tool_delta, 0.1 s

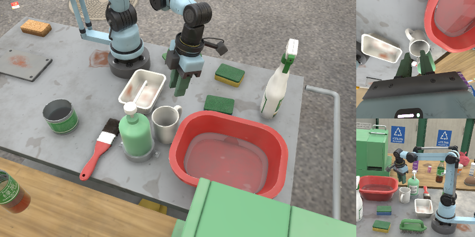R -6 555 532, -21 97 -9, 40 0 -92, 25. Camera 741, -1 79 61, 100 1 0

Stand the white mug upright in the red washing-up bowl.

R484505518504500516533
